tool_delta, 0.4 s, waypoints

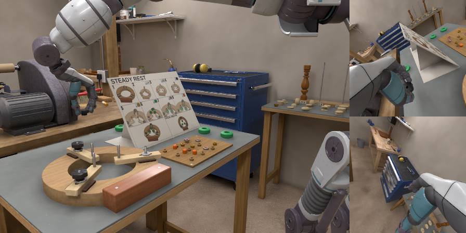R 532 -200 1515, 0 100 0, -5 0 100, 119, tips 21 -14 152, 30 130 154, 6 130 155. L -354 227 1037, 1 100 1, -53 1 -85, 30, tips 22 -32 153, 33 -82 155, 9 -83 155. Base. Camera 373, 0 24 97, 100 0 0

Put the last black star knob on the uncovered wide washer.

R500500500500500500500 L557580513499499456486t502476493i498511497m500512496 B500500500
